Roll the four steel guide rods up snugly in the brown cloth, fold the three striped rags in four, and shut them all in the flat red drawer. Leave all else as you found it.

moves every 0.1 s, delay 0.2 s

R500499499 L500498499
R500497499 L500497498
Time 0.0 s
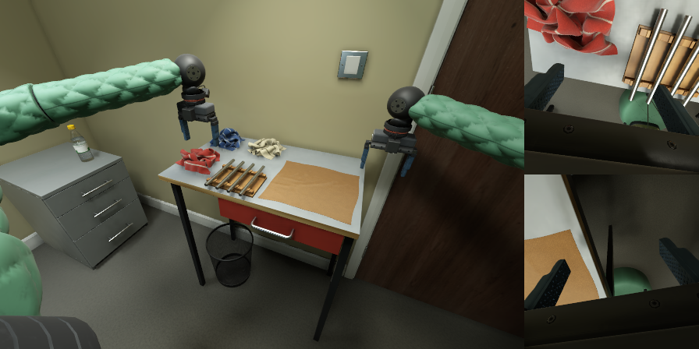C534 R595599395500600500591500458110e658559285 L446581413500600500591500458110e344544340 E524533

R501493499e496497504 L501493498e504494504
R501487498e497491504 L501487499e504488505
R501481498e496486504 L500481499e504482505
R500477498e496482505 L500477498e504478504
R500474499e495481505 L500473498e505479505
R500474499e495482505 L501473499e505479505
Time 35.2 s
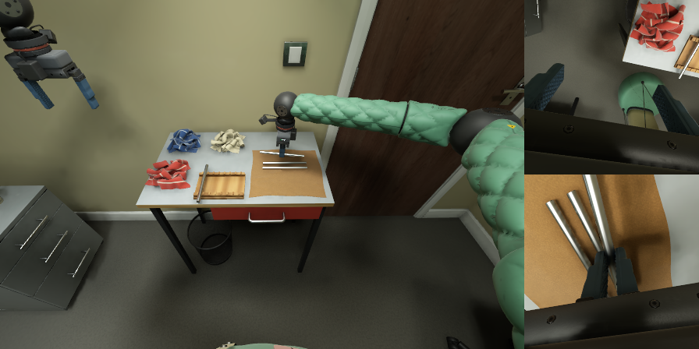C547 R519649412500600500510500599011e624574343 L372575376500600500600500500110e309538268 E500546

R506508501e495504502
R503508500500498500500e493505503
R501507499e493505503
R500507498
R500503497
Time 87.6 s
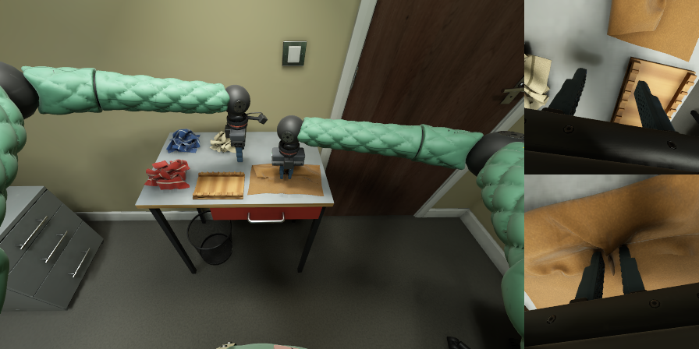C547 R520655386500600500600500500031e634583334 L477637398500600500500500400060e368549343 E500546

hold
R500497499
R502490499
R505483499
R506479499
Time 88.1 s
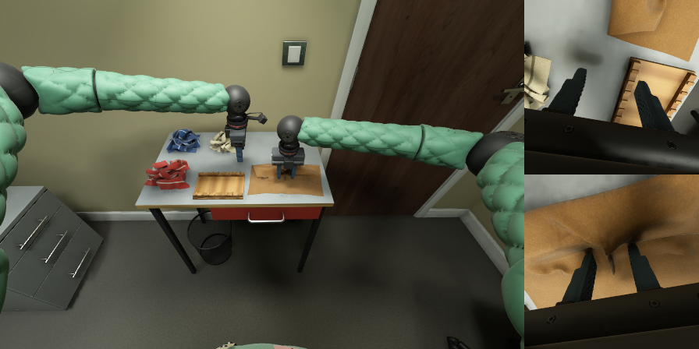C547 R520654386500600500600500500040e634583333 L477637398500600500500500400060e368549343 E500546

R505480499
R503487499
R501494499
hold
hold
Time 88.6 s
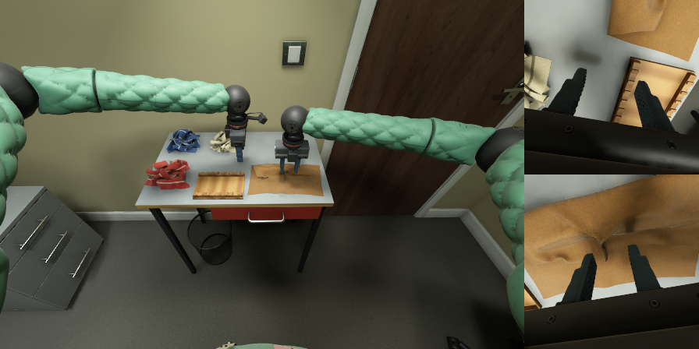C547 R522646386500600500600500499040e636580333 L477637398500600500500500400060e368549343 E500546

R503499499500493500500 L503500497500500500497
R506498499500486500497e501497500 L505500496500500500495
R508497498500484500500e503495499 L507501495
R508497498500484500500 L507501496
R508499498500484500500 L506502496
R508498499500484500500 L506501496500500500496
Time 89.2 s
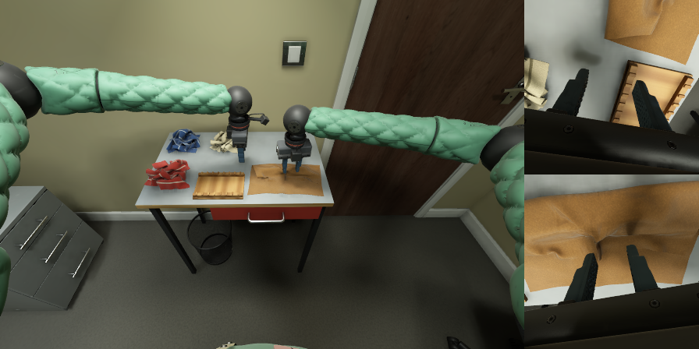C547 R525646386500600500598500518037e639577331 L479638397500600500499500400055e370549344 E500546

R507498499500484500500 L507501495
R507498499500484500500 L507501496
R508498499500484500497 L506501496
R508497499500484500500 L506501496501500500495
R507497499500484500500e501496500 L506501495
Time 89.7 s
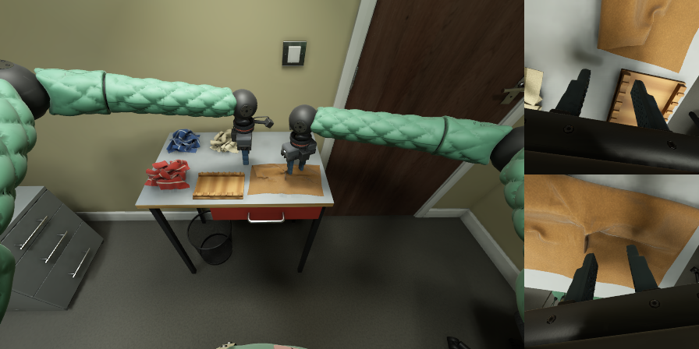C547 R529646386500600500588500547037e642576329 L483639395500600500499500400051e372550346 E500546

R507497499500484500497 L506501495
R507497499501484500500 L506501496
R507498498500484500500 L506501496500500500496
R508498498500484499500 L506501496
R508498499500484499500 L507501495500500499497
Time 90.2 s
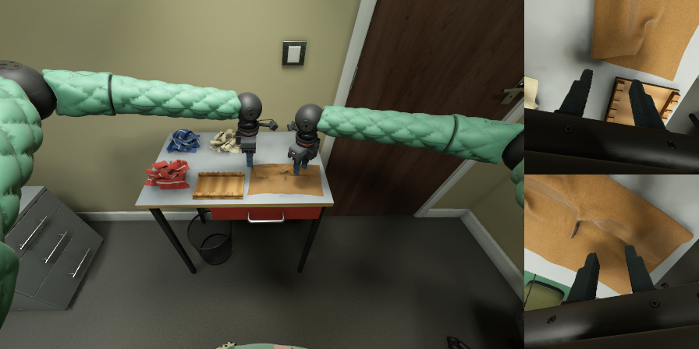C547 R533645386499600500570500571033e645574327 L487640393499600500499500400042e374551347 E500546

R507498499500484500500 L507501495
R506497498500484500497 L506501496500500500500
R507497498500484500500 L506501496e510502505
R507497499500484500500 L505501495500500500496
R507498499500484500496 L505501495
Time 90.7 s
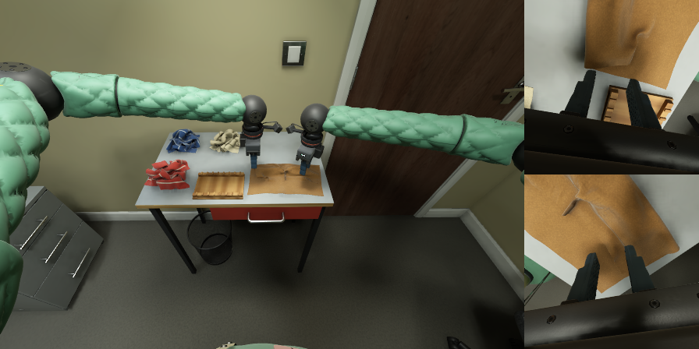C547 R537645385500600500546500589033e648572325 L490642392500600500500500400039e377552348 E500546

R507498499500484500500 L506502495500500500497
R507497499500484500500 L507501496
R507497499501484500497e501496500 L506501496
R507497498501485500500 L506501496
R507498498500486500500 L505502496
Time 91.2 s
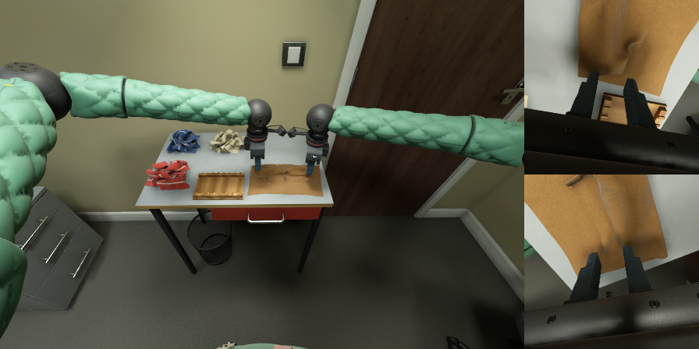C547 R542645385500600500517501599026e650571322 L494644390500600500500500400032e380553350 E500546

R505505499500491499500 L503507496
R502512499 L500513497500500500497
R500515499500499500500 L499515498e507509503
R500513499 L499513499
R500507499 L500507499
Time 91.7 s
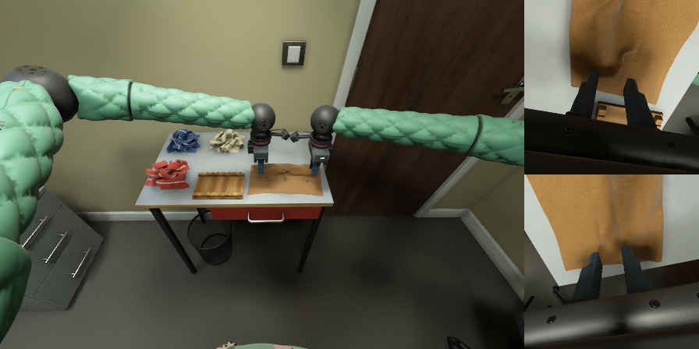C547 R545648385500600500500500600026e651571321 L496648389499600500499500400029e381555351 E500546

R500502499
hold
hold
L499499499
hold
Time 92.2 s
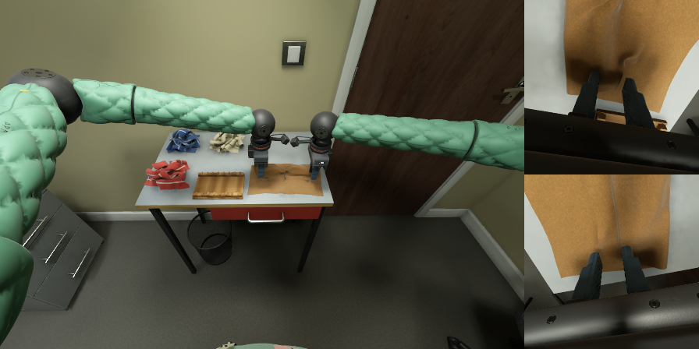C547 R545651385500600500500500600026e652572321 L496651388500600500499500400029e382556351 E500546

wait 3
R499498499
R498498499
hold
R499498499
hold
hold
R500502499 L496502495500500499494
R501505499500501499500 L493505493
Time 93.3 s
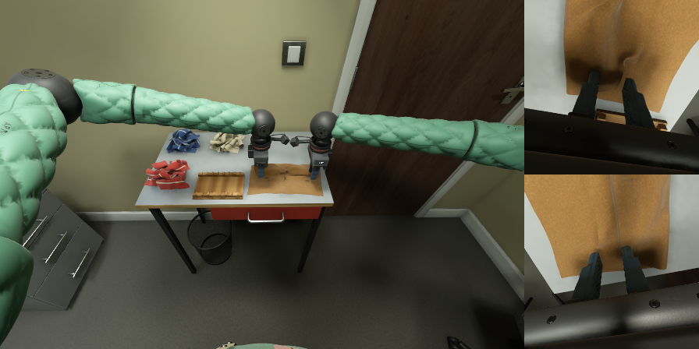C547 R545651385500600500500500600026e651572321 L496651388500600500499500400029e382556351 E500546

R501506498 L494507494
R500506499 L497506497
R500506499 L499506499
R499505499 L500505500
R499502499
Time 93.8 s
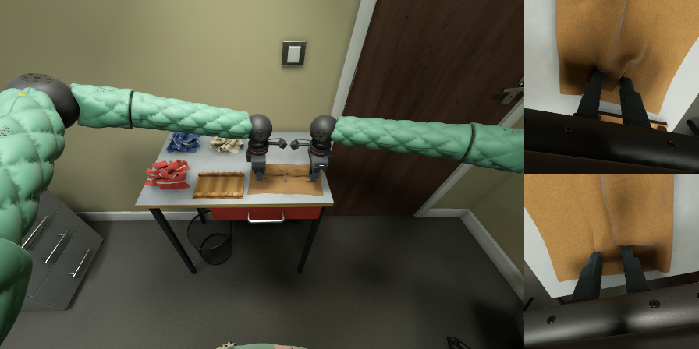C547 R545655385500600500501500600026e651574321 L494655387500600500499500400023e380559350 E500546

hold
L499499499
hold
hold
L499499499500500500492
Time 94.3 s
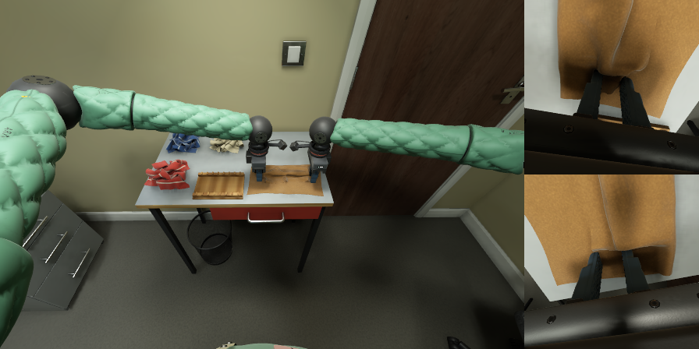C547 R545655385500600500501500600026e651575321 L494656387500600500499500400023e380559350 E500546

hold
hold
hold
hold
hold
